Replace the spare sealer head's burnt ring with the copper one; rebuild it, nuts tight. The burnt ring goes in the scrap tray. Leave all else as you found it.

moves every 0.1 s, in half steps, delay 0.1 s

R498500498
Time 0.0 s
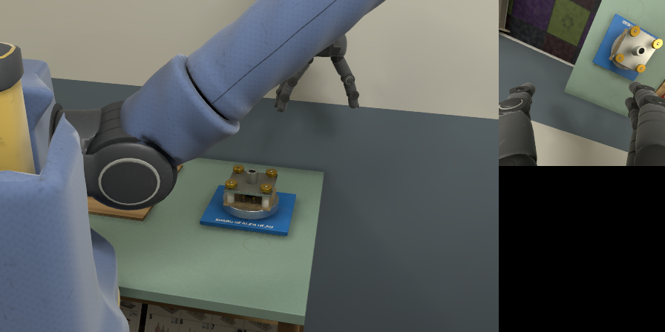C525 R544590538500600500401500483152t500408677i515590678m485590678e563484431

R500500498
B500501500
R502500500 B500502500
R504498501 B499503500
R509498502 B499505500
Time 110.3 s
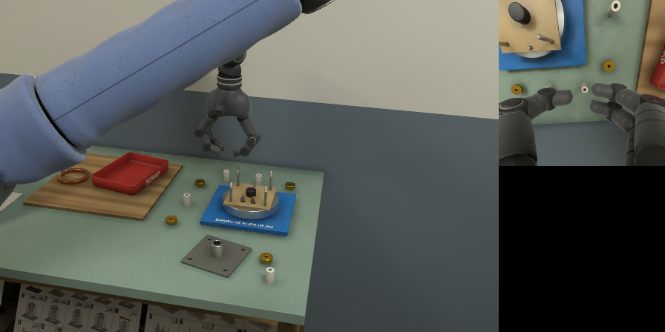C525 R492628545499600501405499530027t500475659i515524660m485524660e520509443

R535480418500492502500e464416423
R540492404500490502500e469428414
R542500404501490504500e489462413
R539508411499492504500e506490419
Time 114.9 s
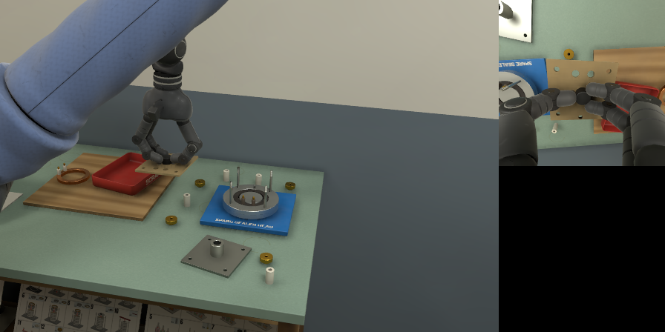C525 R455620512496600501405496530012t500481658i515515660m485516660e509486424

R384498499500506502500
R384500499500508502500
R388502500501508504500e480510573
R400504499501506504500e485516570
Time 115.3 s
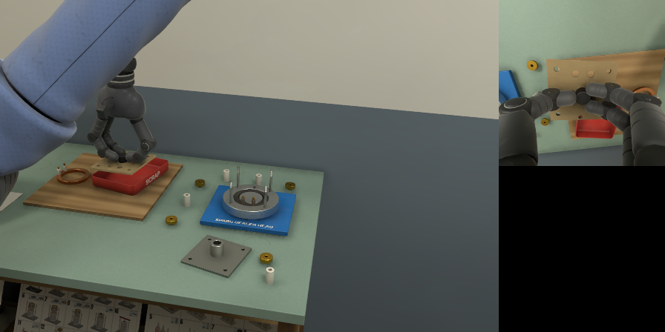C525 R430620512497600502406496535012t500481658i515515660m485516660e499481440

R420520499501504504500e485518568
R436536498e498538572
R463560499500502502500e508550570
R484576499
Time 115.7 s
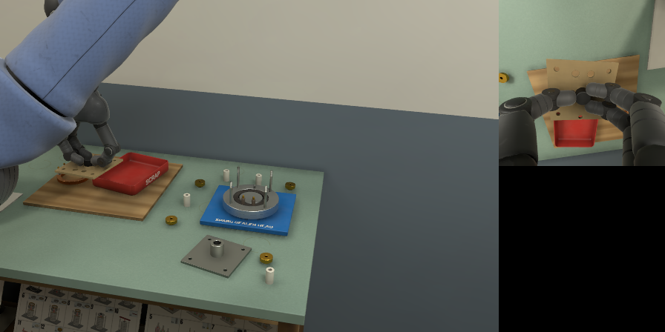C525 R412625512496600502408496538012t500481658i515515660m485516660e495484456

R492576500
R498568498500500502500
R500556498
R500544498
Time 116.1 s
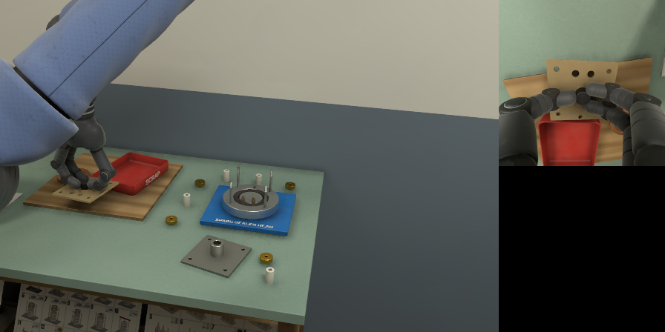C525 R410640512496600501408496539012t500481658i515515660m485516660e493492469

R499530496
R499518496
hold
hold
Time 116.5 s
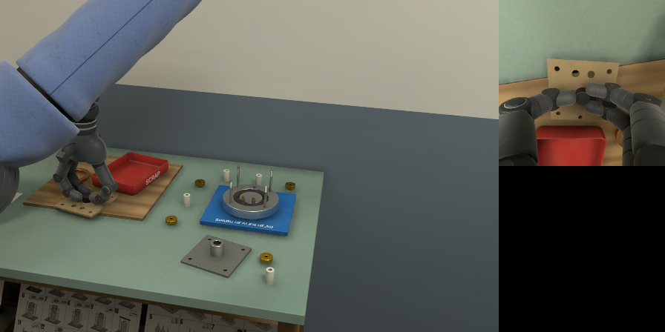C525 R410647512495600502408495539013t500480658i515515660m485515660e493496474

R500500498
hold
hold
R498500498
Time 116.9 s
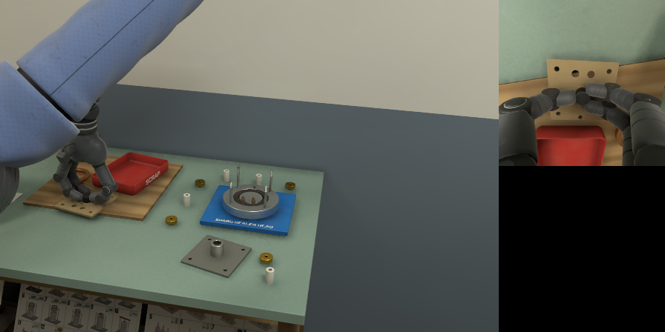C525 R410647512495600502408495539013t500480658i515515660m485515660e493496474

R498500498500500500500
hold
R500500498
hold
Rt500505498m500494497
Rt500503499i500497499m500497499
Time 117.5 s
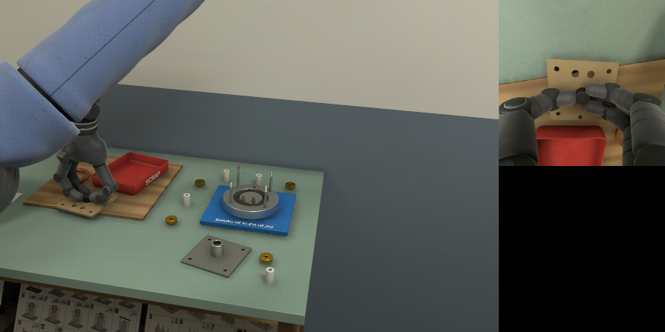C525 R410647512495600502408494539012t500480658i515515660m485515660e494496473

Rt500499500i500501500m500501500
Rt500498500i500502500m500502500
Rt500497500i500503500m500503500
Rt500496500i500504500m500504500
hold
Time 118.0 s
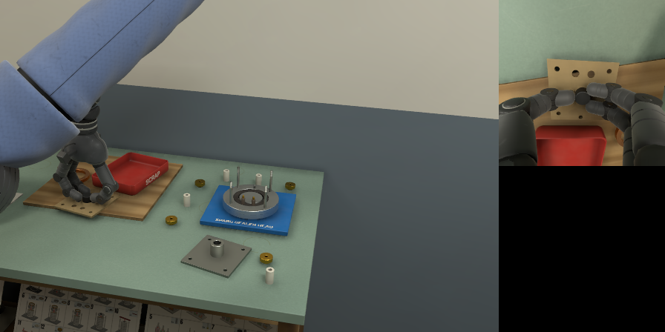C525 R410647512495600502408494539017t500478658i515517660m485517660e494496474

Rt500499500i500504500m500504500
Rt500501500
hold
hold
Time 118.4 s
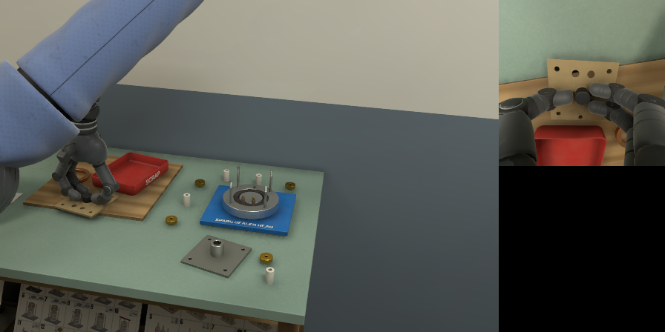C525 R410647512495600502408495539023t500476658i515521660m485522660e494496474

R498494498
R498482498
R497460496
R500438498t500502500i500499500m500499499
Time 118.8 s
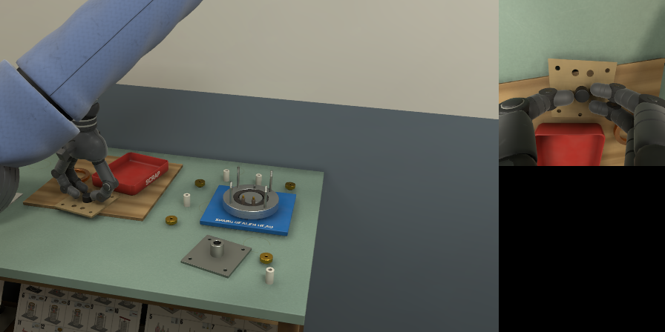C525 R410645512495600502408495539023t500476658i515522660m485522660e494495472

R507432496500496498500m500498499
R522444496500488498500t500504499i500497499m500497499
R544464493500476498500t500501500i500499500m500499500
R568484493500462498500t500503499i500497499m500497499
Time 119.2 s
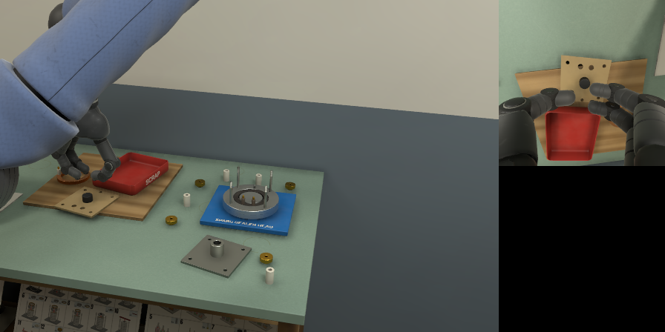C525 R414631512495600502406495533018t500479658i515520660m485520660e497490461

R588496491500452498500t500500499i500499500m500499500
R602500488500444498500t500503499i500497499m500497499
R609500486499440496500t500499501i500501501m500500501
R611500486501440494500m500501501
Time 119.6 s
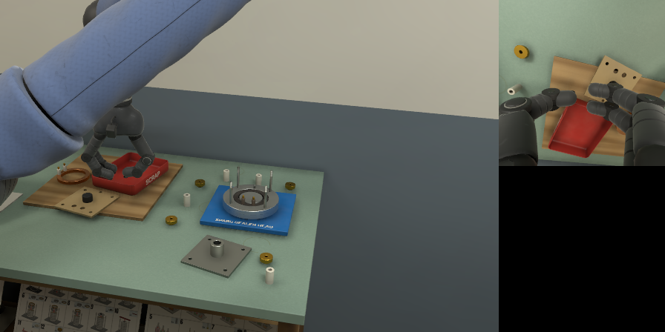C525 R433630510494600500400494495015t500481657i515518659m485518659e511497446

R611500486501440494500t500498501
R611500486501440494500e530516427
R611500486501440494500e519504429
R613500486501440494500e511496431
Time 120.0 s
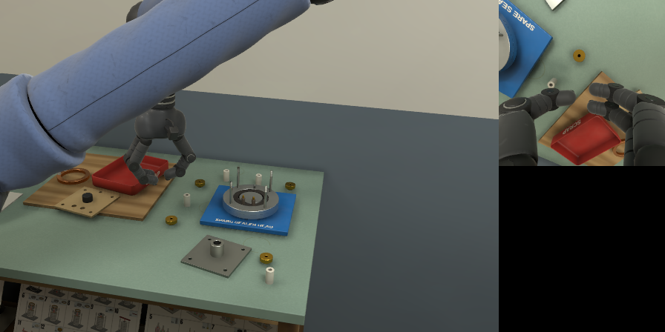C525 R457630507496600499412496452018t500479658i515520660m485519660e522505428

R614500488501440494500e505488434
R613500486503440493500e496482440
R611500486503440495500e491478445
R607500487501442496500
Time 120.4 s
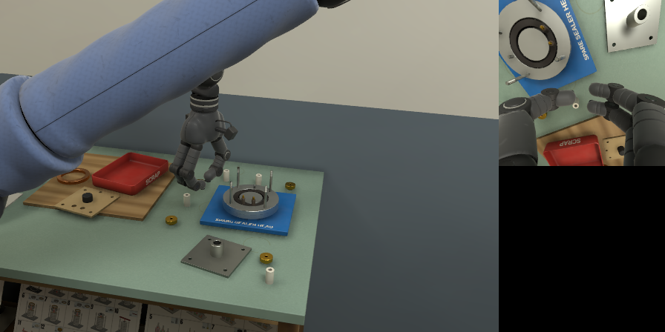C525 R482630504498600499442498418018t500479658i515520660m485519660e524504413

R598502489501448496500
R582506490501458496500
R559512490501470496500
R536516495502480498500
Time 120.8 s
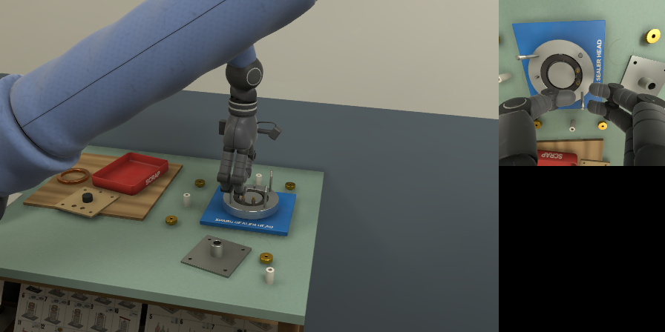C525 R501631502499600499474499403018t500479658i515520660m485519660e522500405

R518514498502488498500
hold
hold
R498502498
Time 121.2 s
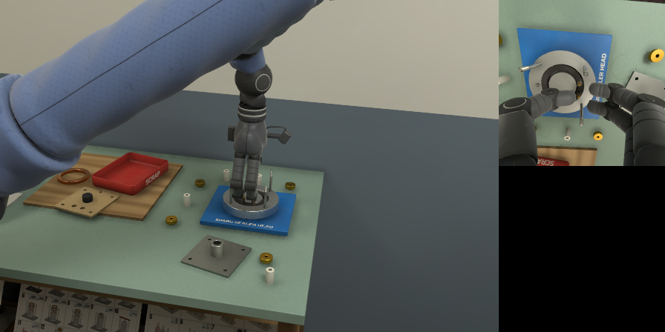C525 R505634502500600499482499402018t500479658i515520660m485519660e522501404

R500510498502502500500
R500520500502504500500
R498528500
R498534500t500505500i500495500m500496500
